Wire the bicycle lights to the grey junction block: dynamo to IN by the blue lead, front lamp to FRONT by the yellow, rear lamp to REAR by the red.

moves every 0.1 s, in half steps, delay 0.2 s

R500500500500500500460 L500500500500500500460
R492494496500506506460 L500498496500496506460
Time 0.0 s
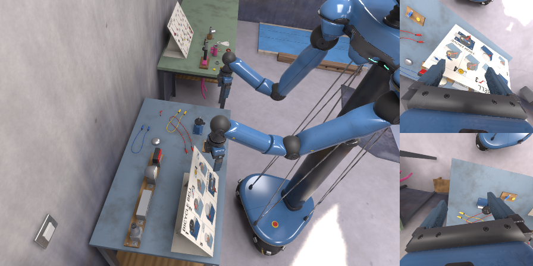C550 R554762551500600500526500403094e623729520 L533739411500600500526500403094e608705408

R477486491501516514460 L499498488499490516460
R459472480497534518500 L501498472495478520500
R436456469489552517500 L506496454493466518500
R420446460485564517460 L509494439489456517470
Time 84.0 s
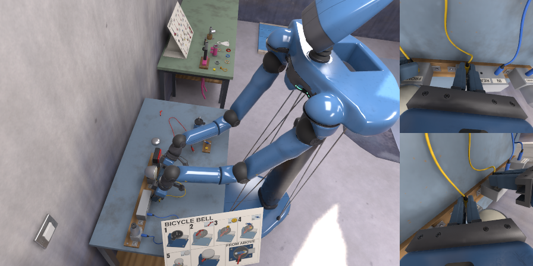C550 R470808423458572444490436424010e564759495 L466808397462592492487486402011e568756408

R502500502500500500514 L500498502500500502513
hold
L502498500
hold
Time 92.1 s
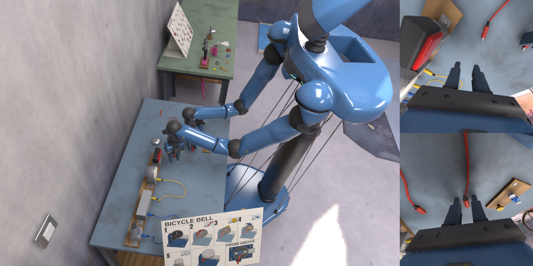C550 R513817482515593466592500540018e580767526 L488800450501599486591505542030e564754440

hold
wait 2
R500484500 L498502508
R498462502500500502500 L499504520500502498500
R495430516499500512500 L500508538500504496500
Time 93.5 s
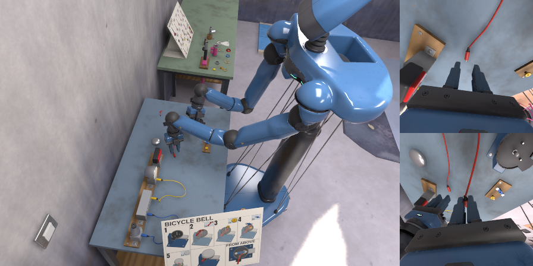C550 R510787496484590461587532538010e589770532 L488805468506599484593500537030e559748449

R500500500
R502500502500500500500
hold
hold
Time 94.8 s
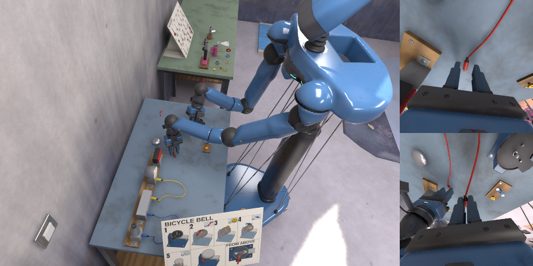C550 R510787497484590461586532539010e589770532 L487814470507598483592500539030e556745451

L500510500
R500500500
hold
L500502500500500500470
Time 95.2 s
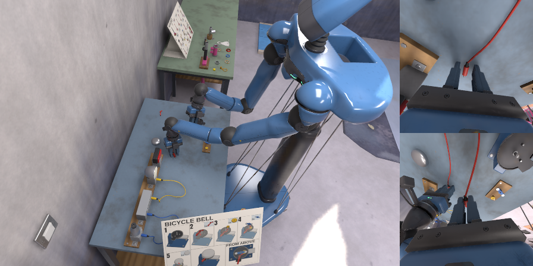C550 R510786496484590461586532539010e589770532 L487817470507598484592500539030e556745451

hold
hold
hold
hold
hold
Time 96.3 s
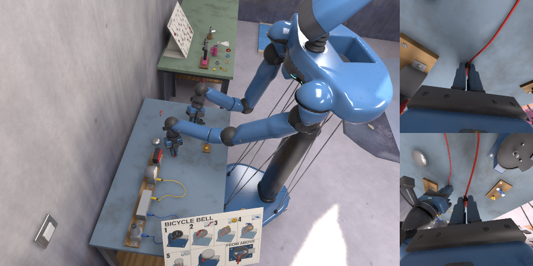C550 R510786496483590460587533537010e589770532 L487816470507598484592500539010e556745451

R485414479491536517500 L493390478501512528500
R479410475491544517500 L490386470502516536500
R475422473491552511500 L486382467504520542500
R474442471488558503500 L484376465506524546500
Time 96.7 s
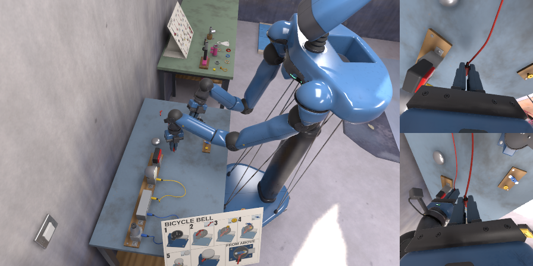C550 R506771493466585460588544518010e588770531 L485797468493599485593512534010e563752448

R478466471486558495500 L483380453506534544500
R480484471483558487500 L483388439504546540500
R482498471481556481500 L486414427497556526500
R484504471477554479500 L487446415485562511500
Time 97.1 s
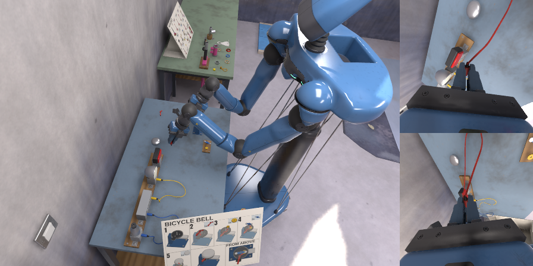C550 R501758487449581472586546477010e583768525 L482771459459591495590541517010e571759442

R484508471473554479500 L489476410474562499500
R484508471471552480500 L493496412464558494500
R485506473469552480500 L495506412456556492500
R484504471469552480500 L493508410450554495500
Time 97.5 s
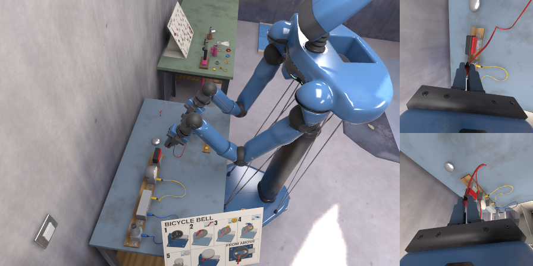C550 R498758480451584479573527437010e577765519 L480758441451587508583550473010e569759432

R486508469469554480500 L495506410446552493500
R486512469469554482500 L495506408443552489500
R482524469471554484500 L495506406443554485500
R480538467473552483500 L495510406443554481500
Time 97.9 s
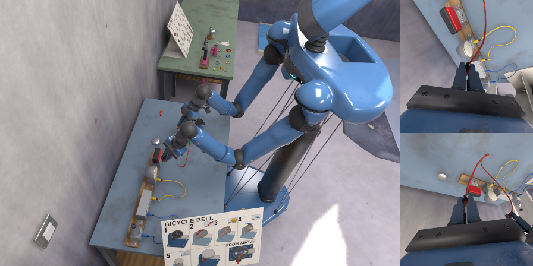C550 R494760474456587478543499410010e572762515 L478759422456590494563527427010e566757426

R482562469479546487500 L493526404447556477500
R484582471485540489500 L493548400453558476500
R489598475490528493500 L495574406465552474500
R491604480496516494500 L498596420478540471500
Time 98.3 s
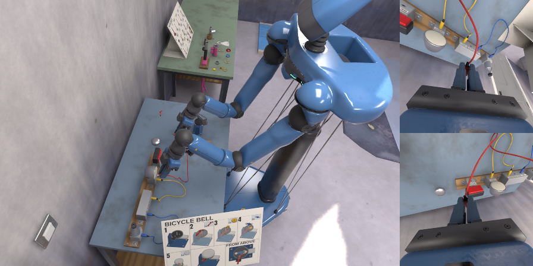C550 R490769467458588478504478403010e572762514 L477763400462589474528484405010e565756422

R493600486498508496500 L499606436489524475500
R493590490500502498500 L499606452497512478500
R496568494 L500586468501506484500
R500542498 L501556482
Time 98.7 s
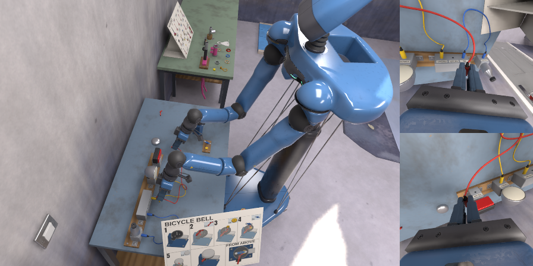C550 R487791462459589481487473404010e575763514 L476782382472590468493465407010e566756417

R502520500500500500500 L502528494500500498500
R502506500 L502510500
hold
hold
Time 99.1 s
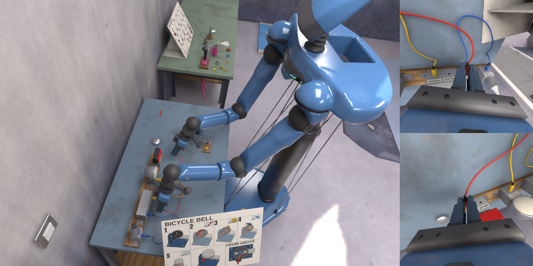C550 R487802461460590481487474404010e576764515 L476796377478592469488465407010e565755415

hold
hold
hold
R497506486 L500512508
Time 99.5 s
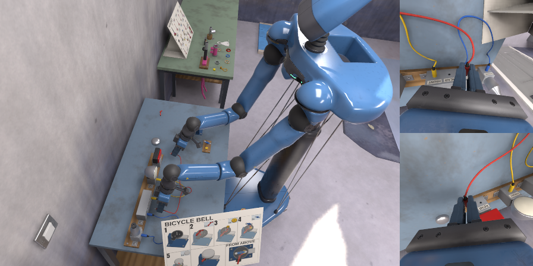C550 R487802461460590481487474404010e576764515 L476796377478592469488465407010e565755415

R491512472 L497526518
R484520459 L493542528
R479524451 L492550532
R474518463 L483540527
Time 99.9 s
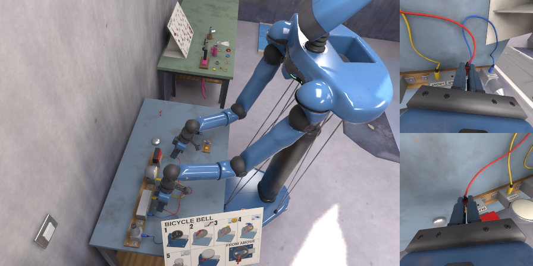C550 R485804457460590481487474404010e575763513 L475800380478592468488465407010e566756416

R471510480 L475524519
R472504493 L475510511
R474500501 L476500507
R476498505 L476498505
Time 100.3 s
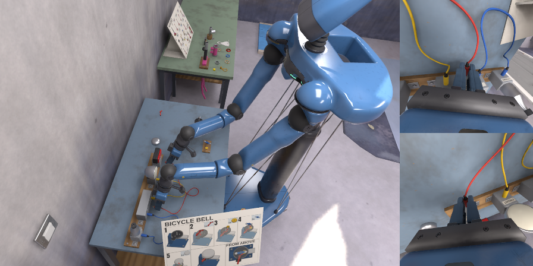C550 R479808450460590481487474404010e569758507 L471808385478592468488465407010e563754418

R478498505 L476498503
R478498503 L478498503
R474498503 L474498503502500502500
R470498502 L470498504
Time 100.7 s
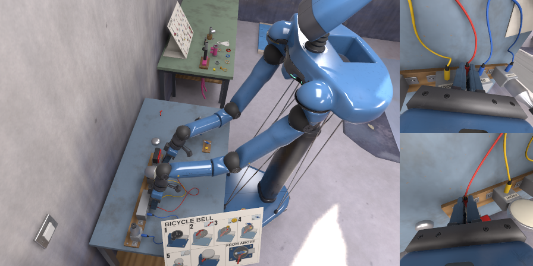C550 R475808450460590481487474404010e565756506 L467808386479592468488465407010e558750418

R468498502 L466498502
L470498502
R472498501
hold
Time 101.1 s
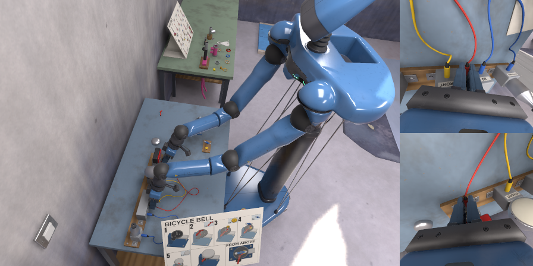C550 R474808451462591481487475404010e562753505 L465808386480593469488467407011e554746417

hold
R480498501 L482498501
R488498501 L490498501
R496498500 L498498500
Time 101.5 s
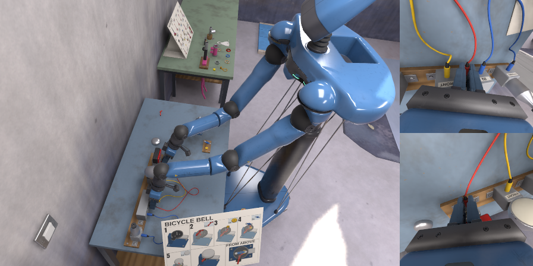C550 R474808451462591481487475404010e561753505 L465808386480593469488467407010e554746417

R504498500 L504498500
L504498500
R502498502
R502498502 L502498502
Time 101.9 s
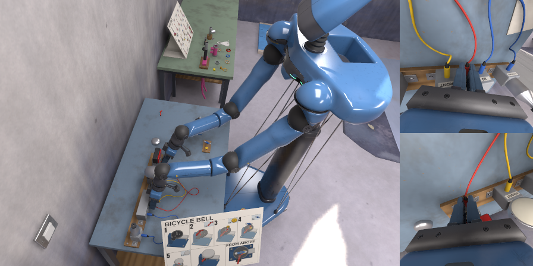C550 R474808451460590481487474404010e564755506 L465808386478593469488466407010e557750418

hold
R502498502502500500514 L504498502500500500514
L504498502
hold
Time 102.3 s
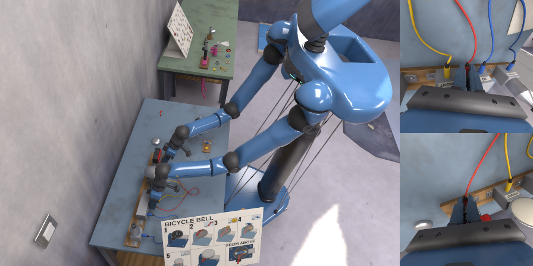C550 R474808451460590481487474404010e564755506 L465808386478593469488466407010e557750418

hold
hold
hold
R500500500 L500498500
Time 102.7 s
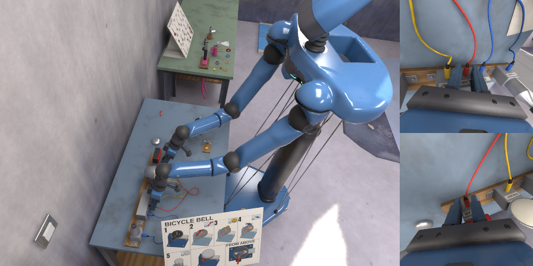C550 R474808451460590481488475404024e564755506 L466808386478592469488466407024e558750418

R504492502 L502488504
R508482504 L508472508
R514468505 L521452511
R520454505 L532438508498498502526
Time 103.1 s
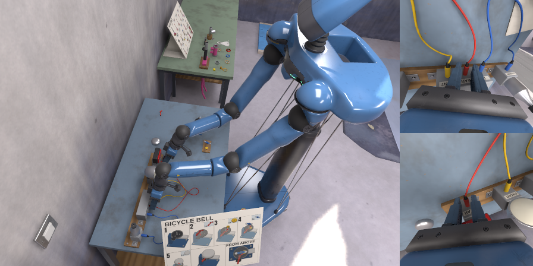C550 R475807451460590481488475404024e564756506 L466806386478593469488466407024e558750418

R522440495500494502500 L554440491498494504500
R521432481502486502540 L575450470498492506500
R516432463506478502540 L590460453498490506500
R509434449508474504540 L593464449496488508500
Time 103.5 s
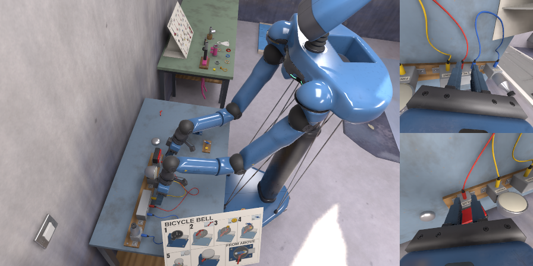C550 R479796451460589480491475404024e567757507 L476794386476592468491465407024e565755419

R505442450506476504540 L589466449496488508500
R506454460504480502540 L580468456496490506500
R505468474502486502540 L558476469
R503480486502492502537 L535486482498496502500
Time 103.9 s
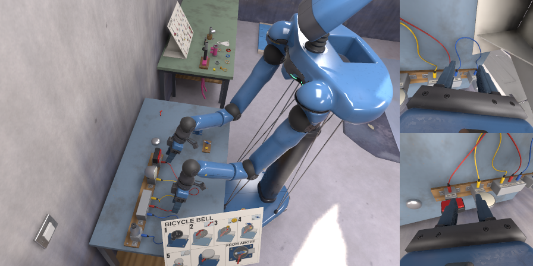C550 R481782440462590477509479403050e564753501 L495786375473589464501463407050e580764417

R500492494 L516494491
hold
hold
hold
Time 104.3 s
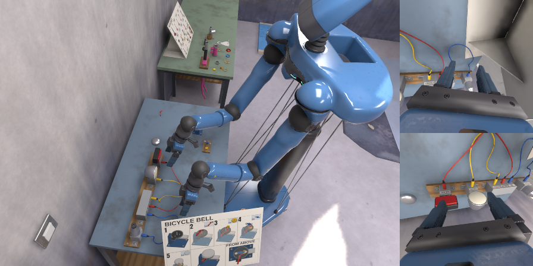C550 R481778438462590477514481403094e563751499 L502783372473589463504462408050e586766417

B500499499
R502498500 B499495496
B498487491
B496478486
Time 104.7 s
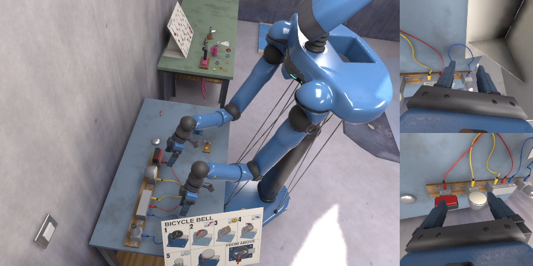C550 R481779438462590477514481403094e563751499 L502783372473589463504462408050e586766417

B494470480
B492462474
B491455469
B490450466
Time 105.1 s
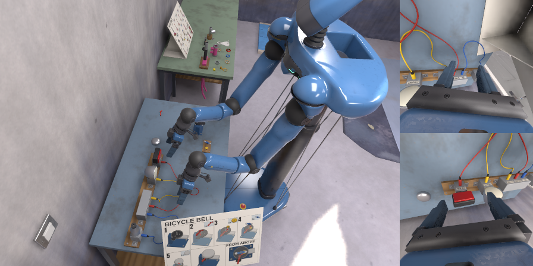C550 R480779456461590479509481402094e564751510 L497784389471589464499462407050e584766428

B489447463
B488444461
B488442460
B488442459
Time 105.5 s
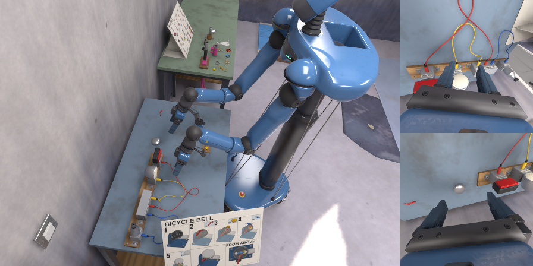C550 R482779496459590483498481402094e571751539 L491784428467589467489462408050e582766455

B488443460
B488445462
B489449465
B491454468
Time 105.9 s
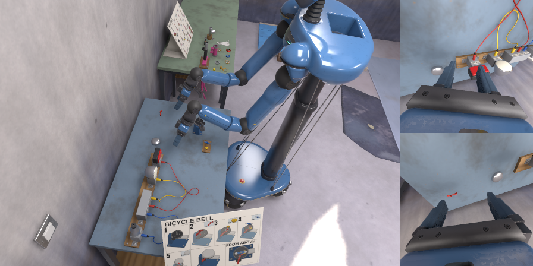C550 R489778541457590488486481403094e582751573 L490783472464589471478462410050e583766488

B493460472
B494467477
B495475482
B497484488
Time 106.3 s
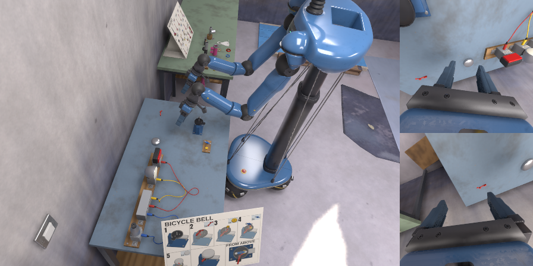C550 R498778574456589492477480405094e595751598 L492783506461589475469462413050e587766514

B499492494
hold
hold
hold
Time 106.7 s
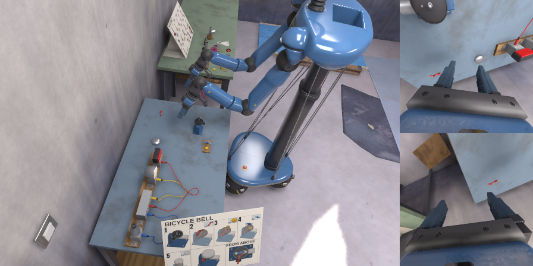C550 R501778585456589494474480405094e600751608 L494783517460588476467462414050e589766524

hold
hold
hold
hold
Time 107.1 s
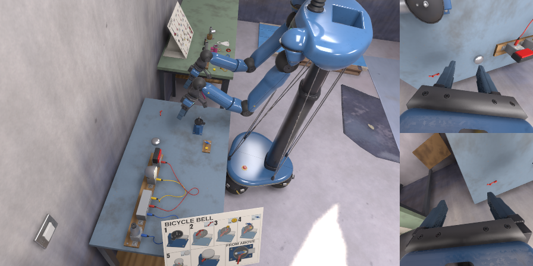C550 R501779584456590494474481405094e600751608 L493784516460589476467462414050e589766523

hold
R498500496 L505496482
R498500494500498500500 L510490461500498502500
R499500490502494500500 L520482433500494504500
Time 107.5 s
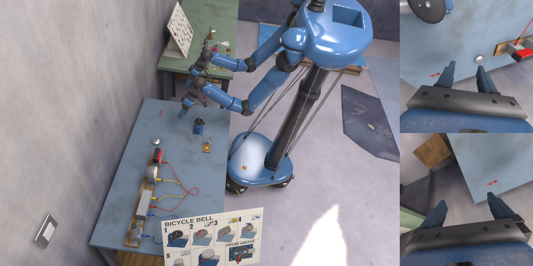C550 R501778584456590494474481405094e600751608 L494783516460589476467462414050e589766524

R499500486502492502500 L529474404498492506500
R495502482502490502500 L534470388498492508500
R493504476504486500500 L536468380498492508500
R492504470504484500500 L534468378498492506500
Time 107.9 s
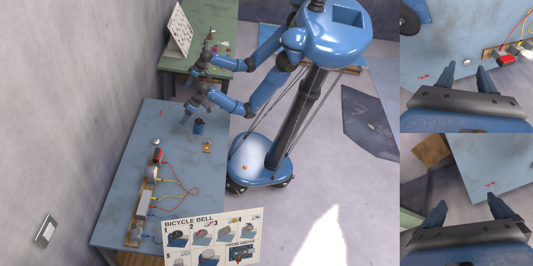C550 R500779582456589493479482404094e599751607 L498779499458587474472461413050e592767520

R490504466504482502500 L534468378498490506500
R488504463506480504500 L536468378498490508500
R488504459506476504500 L536468378498490508500
R488504455506476504500 L536466378496492506500
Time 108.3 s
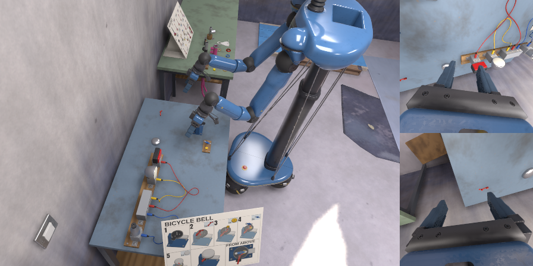C550 R498780574456589490494486401094e597748604 L507771468455584471481459411050e595767510

R488504455506476504500 L536468378496492506500
R488506455504476504500 L536468378496490506500
R486506455504474504500 L536468378496490506500
R488506455504474504500 L536468380496492506500
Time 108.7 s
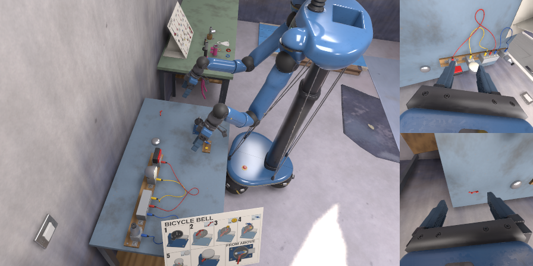C550 R495781565456589486510490401094e595745601 L514765444452582467488457411050e593766503

R488504457504476504500 L536466380496492506500
R488504457504476504500 L538466378496490506500
R488504457504476506500 L538468378496490506500
R488504461504478506500 L536468380496492508500
